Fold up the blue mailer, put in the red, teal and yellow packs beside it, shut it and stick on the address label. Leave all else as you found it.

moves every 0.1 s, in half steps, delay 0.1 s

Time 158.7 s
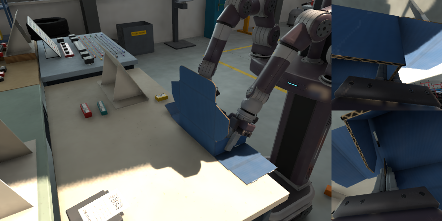C531 R525644474466593485541500409006e577534506 L557648422454585475545498411006e622542447

hold
hold
hold
L502498501500500500506
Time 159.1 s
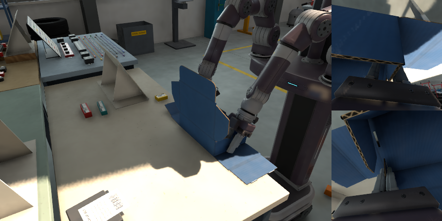C531 R525644474466593485541500409006e577534506 L557648422454585475545499411033e622542446

L502492501501496503500
L505486503503494504505
L516482508501494503500
L529482517
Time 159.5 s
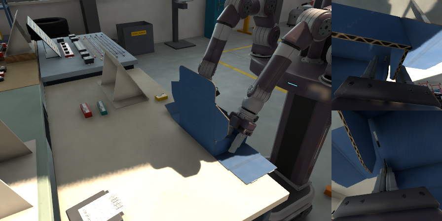C531 R525644474466593485541500409006e577534506 L557646422453585475548500412045e624542447

L542492523
L548504524e533498514
L532512516e514504507
L509516505501500498495
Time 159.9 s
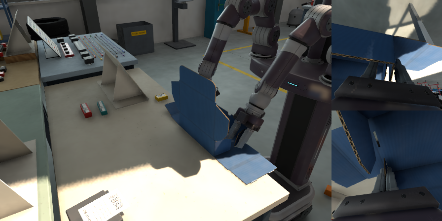C531 R525644474466593484541500409006e577534506 L566646427453584474548500413045e631539450

L489514495
L475506487500500500488
L471500486e471506490
L477502488e473506491
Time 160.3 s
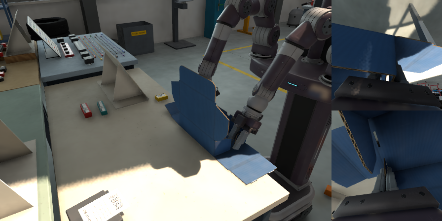C531 R525644474466593485541500409006e577534506 L563648425454585474549500413028e628541449

L484502492e483506494
Le495504497
hold
hold
